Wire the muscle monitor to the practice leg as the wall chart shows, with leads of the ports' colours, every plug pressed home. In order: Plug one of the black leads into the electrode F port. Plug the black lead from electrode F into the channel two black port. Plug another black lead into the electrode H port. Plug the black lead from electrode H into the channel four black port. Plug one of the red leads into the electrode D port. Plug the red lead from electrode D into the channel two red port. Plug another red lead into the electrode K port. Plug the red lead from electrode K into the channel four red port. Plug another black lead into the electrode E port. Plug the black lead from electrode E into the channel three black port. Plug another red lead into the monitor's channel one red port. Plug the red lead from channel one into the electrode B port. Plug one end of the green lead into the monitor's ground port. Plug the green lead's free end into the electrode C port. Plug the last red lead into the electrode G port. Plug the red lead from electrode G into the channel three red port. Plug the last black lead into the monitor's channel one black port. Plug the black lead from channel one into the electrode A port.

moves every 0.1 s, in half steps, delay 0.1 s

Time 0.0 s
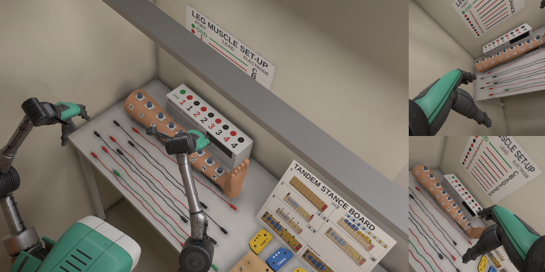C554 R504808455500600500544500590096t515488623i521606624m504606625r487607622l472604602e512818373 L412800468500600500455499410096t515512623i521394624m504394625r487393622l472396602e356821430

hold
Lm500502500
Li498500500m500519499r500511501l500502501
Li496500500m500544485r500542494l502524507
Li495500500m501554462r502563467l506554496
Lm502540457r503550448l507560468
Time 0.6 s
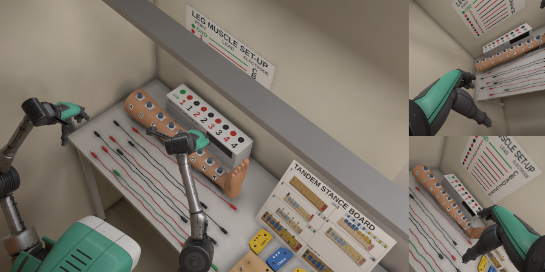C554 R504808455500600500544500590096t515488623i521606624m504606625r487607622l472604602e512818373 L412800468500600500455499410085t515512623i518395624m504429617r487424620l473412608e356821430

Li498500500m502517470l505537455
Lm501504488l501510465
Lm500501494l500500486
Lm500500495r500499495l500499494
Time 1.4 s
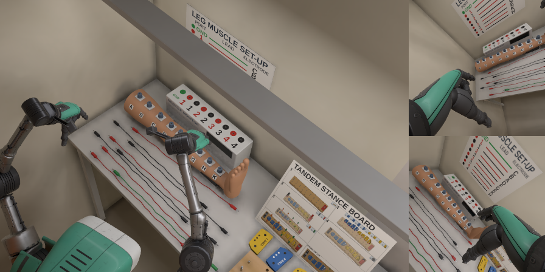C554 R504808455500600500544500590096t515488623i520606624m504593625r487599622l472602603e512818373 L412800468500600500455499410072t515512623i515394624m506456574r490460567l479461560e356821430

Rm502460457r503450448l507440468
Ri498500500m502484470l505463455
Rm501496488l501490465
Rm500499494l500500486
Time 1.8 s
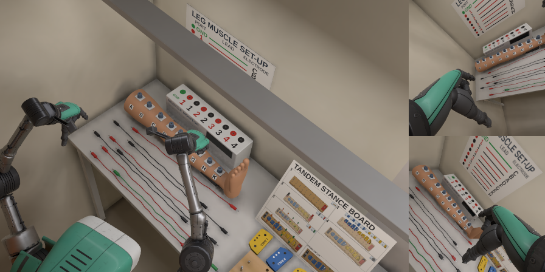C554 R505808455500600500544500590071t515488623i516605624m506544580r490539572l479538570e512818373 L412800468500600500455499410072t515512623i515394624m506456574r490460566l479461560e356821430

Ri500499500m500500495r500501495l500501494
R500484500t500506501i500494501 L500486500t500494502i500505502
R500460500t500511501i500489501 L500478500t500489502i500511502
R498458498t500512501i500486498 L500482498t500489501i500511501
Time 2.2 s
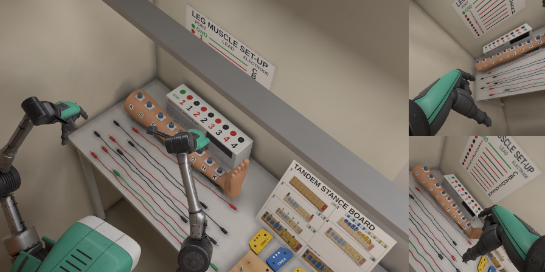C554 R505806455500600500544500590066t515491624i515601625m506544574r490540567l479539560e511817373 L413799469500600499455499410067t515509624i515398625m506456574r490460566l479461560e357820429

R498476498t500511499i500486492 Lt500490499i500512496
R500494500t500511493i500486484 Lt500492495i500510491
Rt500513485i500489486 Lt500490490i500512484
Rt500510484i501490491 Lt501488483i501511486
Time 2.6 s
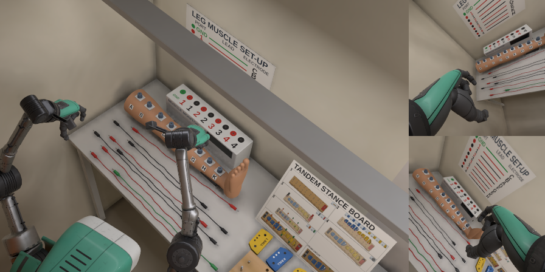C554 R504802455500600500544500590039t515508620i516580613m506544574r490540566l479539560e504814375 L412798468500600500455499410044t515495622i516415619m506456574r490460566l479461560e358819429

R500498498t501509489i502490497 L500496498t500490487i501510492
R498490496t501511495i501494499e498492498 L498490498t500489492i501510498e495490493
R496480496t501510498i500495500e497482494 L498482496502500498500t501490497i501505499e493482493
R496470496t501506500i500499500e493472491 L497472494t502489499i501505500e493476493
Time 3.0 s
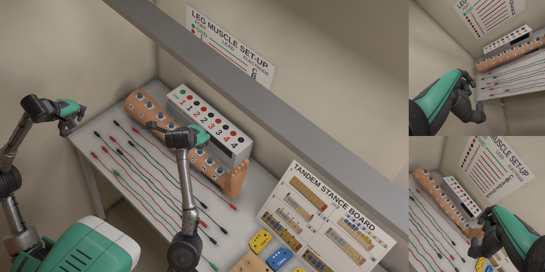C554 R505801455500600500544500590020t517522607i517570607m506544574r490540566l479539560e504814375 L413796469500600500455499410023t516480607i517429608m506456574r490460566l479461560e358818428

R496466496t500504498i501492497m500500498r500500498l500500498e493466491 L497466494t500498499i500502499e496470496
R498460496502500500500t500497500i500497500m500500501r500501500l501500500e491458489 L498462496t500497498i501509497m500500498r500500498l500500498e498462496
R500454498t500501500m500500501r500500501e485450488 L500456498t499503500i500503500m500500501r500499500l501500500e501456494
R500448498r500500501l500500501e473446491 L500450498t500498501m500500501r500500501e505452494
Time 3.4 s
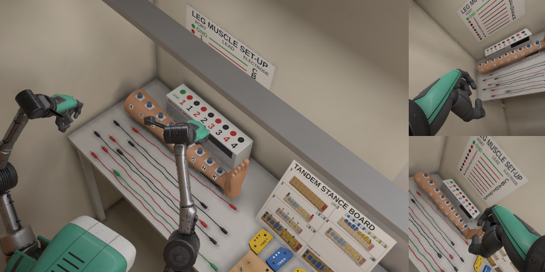C554 R504793454500600501544499590014t517525606i518565607m506544574r490540566l479539559e501807373 L412789467500600500455501410013t517474605i518436606m506457573r490460565l478461559e357811427

R498442498500500498500t501509498i502492497m500500498r500500498l500500499e456442496 L498442498t500497500i500503500m500500501r500500501e509448493
R498444498t500501500i500500501m500499500r500500499l499500500e446444499 L498444498t501488496i502511495m500500497r500500497l500500498e509448493
R498452500t500503499i500498499m500500499l500500499e454450500 L498452500502500500500t501499500i500499500m500499500r499500500l499500500e503454492
R500456502t500498501i499504501m500500501r500500501l500500501e456454500 L500458500i499495502m500500501r500500501l500500501e499456494
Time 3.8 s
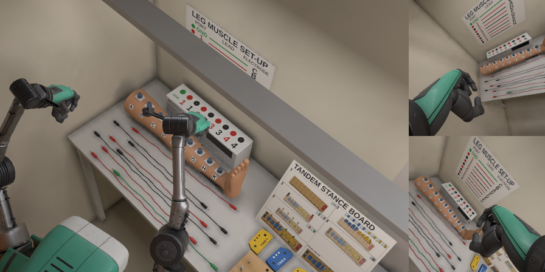C554 R504782453501600501544499590008t517530605i518563607m506543574r490540565l478539559e493795372 L412777467500600500455501411003t517467604i519442605m506457572r490460565l479461558e359801425

R500450498e456450496 L502454500e501454492
R497442492502500498500e467446489 L500452500e501450490
R492430483504500498500i500501501e482440480 L500452498e501452490
R487414473506500497500e485436472 L500450498e503450490
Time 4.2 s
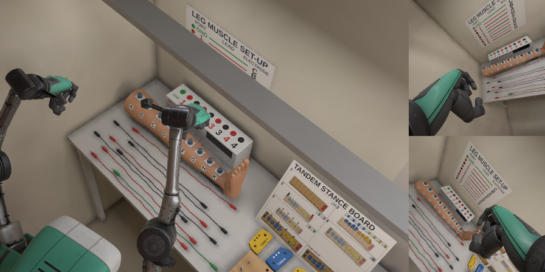C554 R503771452501600503544497590010t517529606i518565607m506543574r490540566l478539560e485785371 L412768467500600501455501411011t518472606i517435608m506457574r490460566l479461560e359791424

R483406468506500497500e485432470 L502450500e505450490
R483406466506500497500e485432470 L500452502e503450490
R485410468504500496500e487436471 L500452500e503452490
R485418470504500498500e489438473 L500454500e503452490
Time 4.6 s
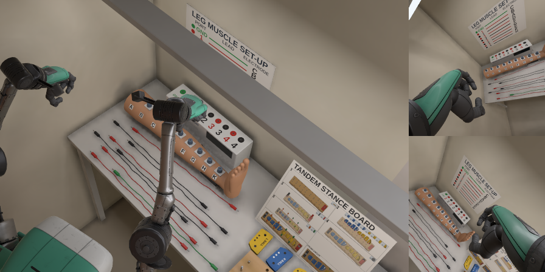C554 R500753446503600508543491590011t517529606i518566608m506543574r490540566l478539560e482771365 L412758467500600501455501411011t518472606i517435608m506457574r490460566l479461560e360781422

R485418472504502498500e486438475 L500454500e503452490
R487418473504500498500e486440475 L500454502e505452490
R487416471504500496500e486438475 L500452502500500500500e507450491
R487418471504500498500e488440475 L500452500e507450491
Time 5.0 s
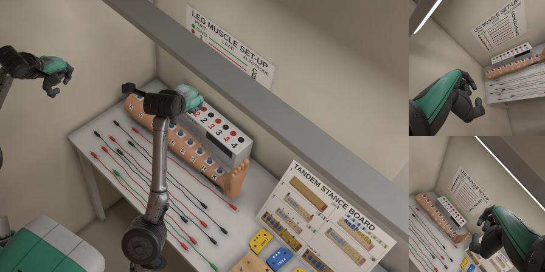C554 R497737440505599512543487589011t517529606i518566608m506543574r490540566l478539560e479758360 L412748467500600501455501411011t518472606i517435608m506457574r490460566l479461560e360771420

R487420473502500498500e488440477 L502452500e507450491
R486424475502500498500e488442477 L502452502500500500500e507452491
R488426477502500498500e490444479 L502454502e507452491
R488428479502500498500e490444481 L500454502e505454492
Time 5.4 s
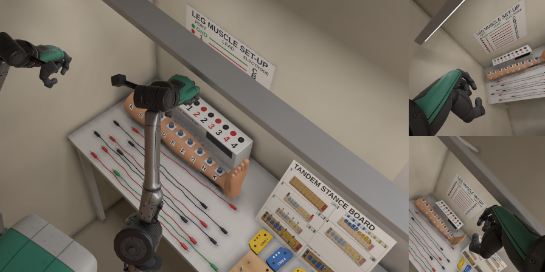C554 R494721434507598516543483589011t517529606i518566608m506543574r490540566l478539560e477746355 L412739467500600501455501411011t518472606i517435608m506457574r490460566l479461560e362761418

R490430481502500498500e492446481 L500454500e505454494
R490430481502500498500e492446483 L502452500500500500500e507452493
R492430481e492446483 L502452502e509452493
R492430481502500500500e492446483 L502452502e507452495
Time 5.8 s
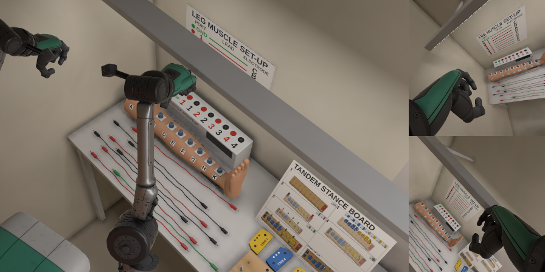C554 R492707430509598519543479588011t517529606i518566608m506543574r490540566l478539560e475734351 L412729468500600500455500411011t518472606i517435608m506457574r490460566l479461560e363751417

R492432483e493446485 L500452502e507452495
R491434485500502498500e493446485 L500452500e509452495
R493438487500502498500e495448489 L500454500e506454497
R493438489e495448489 L502456502e506456499
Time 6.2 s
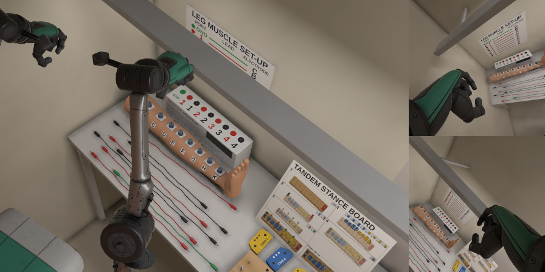C554 R490694426510597521543477587011t517529606i518566608m506543574r490540566l478539560e473723348 L412719468500600500455500411011t518472606i517435608m506457574r490460566l479461560e365741416

R495440491500500500500e495448491 L502456502500500500500e506456499
R497446492e505448490 L502460502e504460502
R497456494e535452487 L500466500e501468506
R498468496500500500500e531464489 L500474500e504478504
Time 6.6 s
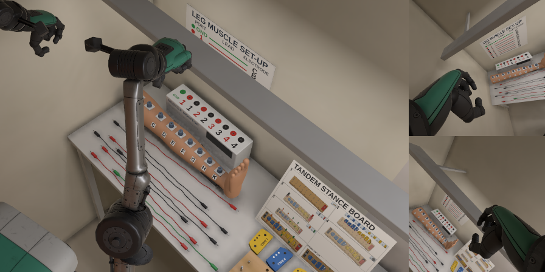C554 R489682424510597521543477587011t517529606i518566608m506543574r490540566l478539560e473712346 L412711468500600500455500411011t518472606i517435608m506457574r490460566l479461560e366732416

R500480498e513478493 L502484500e506484503
R500488498e498490498 L502492502e508492499
hold
hold
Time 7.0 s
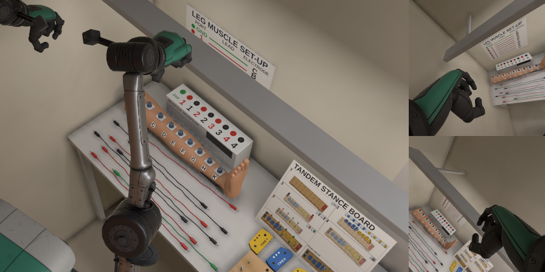C554 R489678424510597521543476587011t517529606i518566608m506543574r490540566l478539560e477706344 L413708469500600500455500411011t518472606i517435608m506457574r490460566l479461560e366729417

hold
L500496498500500500500
hold
L500498498
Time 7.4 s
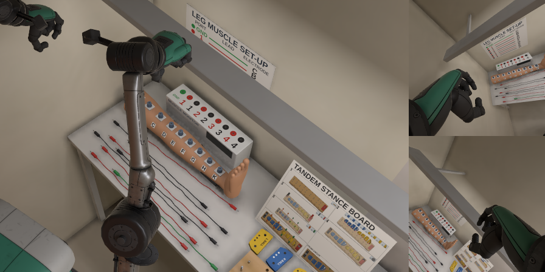C554 R489678424510597521543476587011t517529606i518566608m506543574r490540566l478539560e477706344 L413708469500600500455500411011t518472606i517435608m506457574r490460566l479461560e366729417

R498502504500498502500
R493506509502496504500
R488510519501494506500
R488514525503492510500
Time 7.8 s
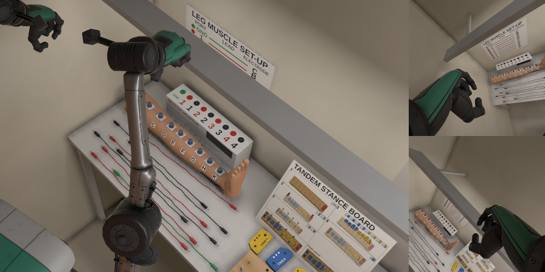C554 R488679425508597522542477588011t517529606i518566608m506543574r490540566l478539560e477707345 L412708469500600500455500411011t518472606i517435608m506457574r490460566l479461560e366729417

R479520534504488517500
R474526540506486521500
R468530543505484527500
R462530544505482533500
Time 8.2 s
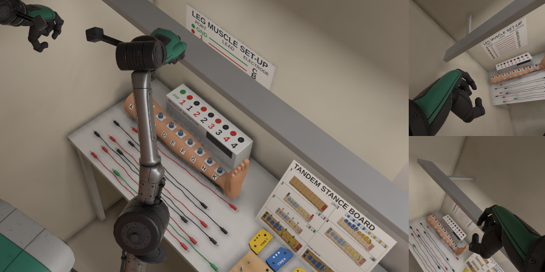C554 R483684433495597525537479591011t517529606i518566608m506543574r490540566l478539560e481709347 L412708469500600500455500411011t518472606i517435608m506457574r490460566l479461560e366729417

R454532544506480539500
R448532541506478543500
R444530537503478549500e547534515
R439524528503478557500e547536515
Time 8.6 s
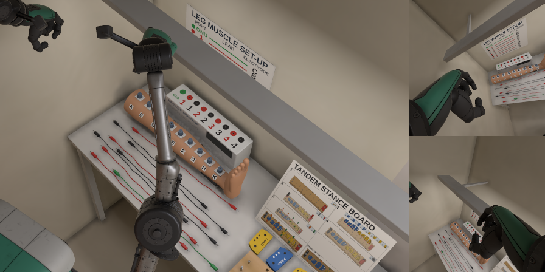C554 R472690442466590525528484595011t517529606i518566608m506543574r490540566l478539560e490714350 L412708469500600500455500411011t518472606i517435608m506457574r490460566l479461560e366729417

R438518518500478564500e555544513
R439512506497476572500e561552514
R444500493492476578500
R454488479488476583500
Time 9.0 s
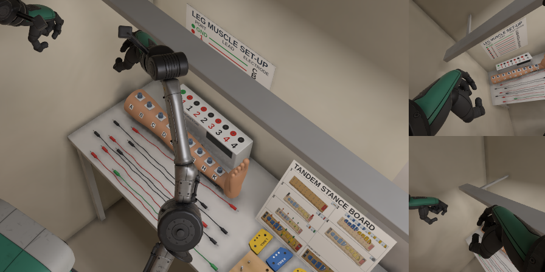C554 R458693445426565516517496598011t517529606i518566608m506543574r490540566l478539560e500722353 L413708469500600500455500411011t518472606i517435608m506457574r490460566l479461560e366729417

R467476465484476587500
R484468454477476590500
R504460442473474594500e565582492
R524456434466472597500e564584484
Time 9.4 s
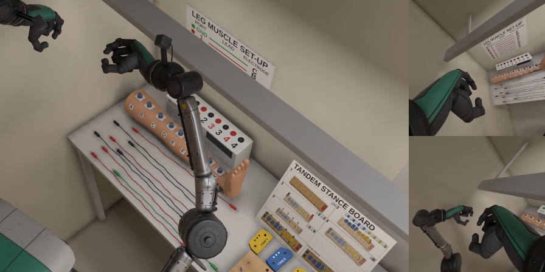C554 R451686437401512496498514599011t517529606i518566608m506543574r490540566l478539560e512736355 L413708469500600500455500411011t518472606i517435608m506457574r490460566l479461560e366729417

R545456426458470596500
R565466426453466596500
R581480434447464591500
R589506448439462587500
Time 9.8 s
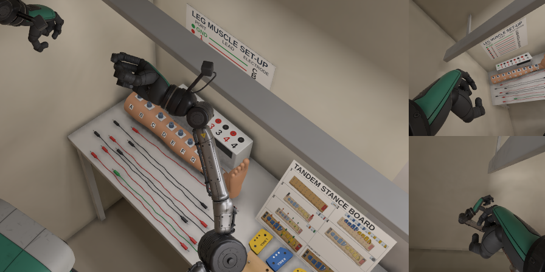C554 R462676422418445484463529588011t517529606i518565608m506543574r490540566l478539560e524754350 L413708469500600500455500411011t518472606i517435608m506457574r490460566l479461560e366729417

R591536471434460578500
R587572494429460569500
R579606518426460561500
R567640535422460555500e514590441
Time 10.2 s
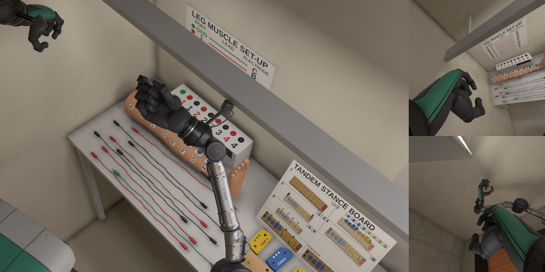C554 R482684418461408505426535557011t517529606i518565608m506543574r490540566l478539560e533773340 L413708469500600500455500411011t518472606i517435608m506457574r490460566l479461560e366729417

R558666542421460551500e508584438
R548686541419460548500e505574432
R537696532419460548500e501564428
R527702517419460550500e495560423
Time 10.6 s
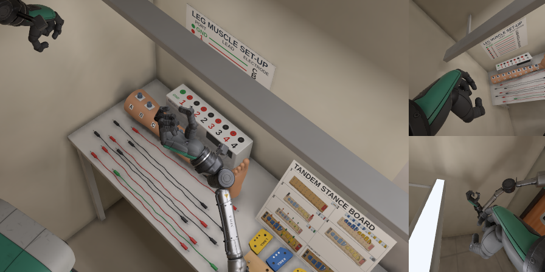C554 R494718428487414550404524516011t517529606i518565608m506543574r490540566l478539560e535789326 L413708469500600500455500411011t518472606i517435608m506457574r490460566l479461560e366729417

R516704502419460552500e494550419
R506700484418460556500e494536417
R499696472416462560500e492526417
R496684461415468564500e490520417
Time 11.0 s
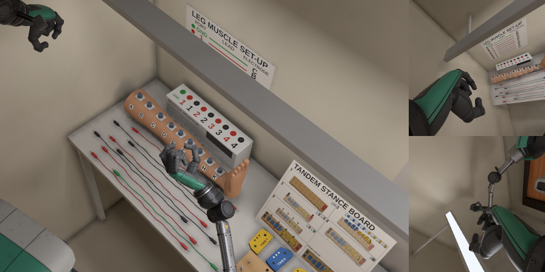C554 R498761429494451587402484484011t517529606i518565608m506543574r490540566l478539560e534800310 L413708469500600500455500411011t518472606i517435608m506457574r490460566l479461560e366729417

R500670460413476572500e490510421
R515656467406490583500e487506426
R538638484400506595500e486504436
R557618495402522597500e487504450
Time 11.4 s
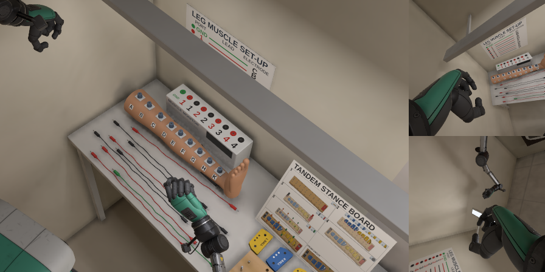C554 R500797423492509599429429501011t517529606i518565608m506543574r490540566l478539560e532802294 L413708468500600500455500411011t518472606i517435608m506457574r490460566l479461560e366729417

R564598498411532590500e488504463
R565584492420538581500
R560576484426542575500
R553574473431542572500e486510477
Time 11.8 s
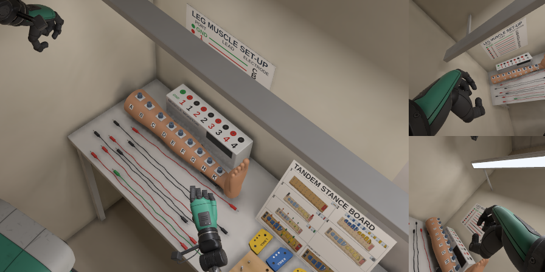C554 R512819420489560579488420559011t517529606i518565608m506543574r490540566l478539560e529803286 L413708469500600500455500411011t518472606i517435608m506457574r490460566l479461560e366729417

R544572460435542570500e488508477
R535568449439544566500e488506479
R524564440440544562500e486508479
R514560435442544559500e486508481
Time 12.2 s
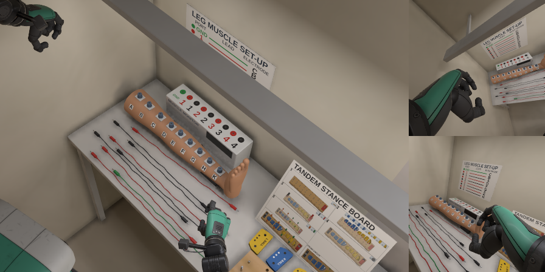C554 R519835410472580553541461582011t517529606i518565608m506543574r490540566l478539560e527804281 L413708469500600500455500411011t518472606i517435608m506457574r490460566l479461560e366729417

R501556428442540555500e484512482
R489550425445532551500e479520484
R469542425451518546500e469532485
R450530437464498537500e457548490
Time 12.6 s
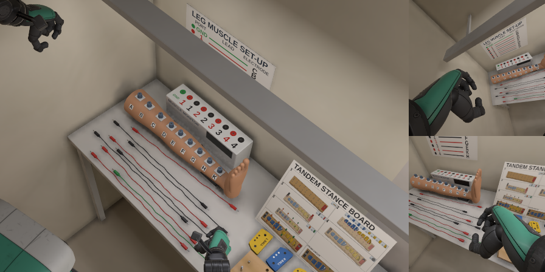C554 R518846395450581530567513573011t517529606i518565608m506543574r490540566l478539560e523806276 L413708469500600500455500411011t518472606i517435608m506457574r490460566l479461560e366729417

R437516462486476525500e448560499
R439502490507462513500e447560509
R447494509520460504500e452554515
R456488516526464499500e456546516
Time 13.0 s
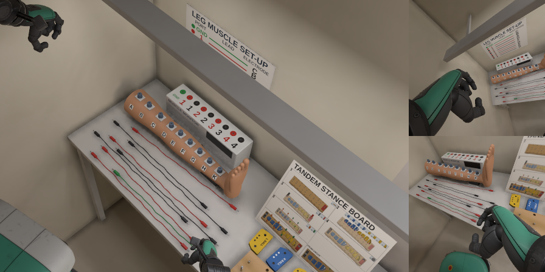C554 R505849388435574515551528582011t517529606i518565608m506543574r490540566l478539560e513817275 L413708468500600500455500411011t518472606i517435608m506457574r490460566l479461560e366729417

R462490518528468497500e458542516
R466488519529472495500e460536516
R470486519527476495500e462532516
R472486517527480495500e464528517
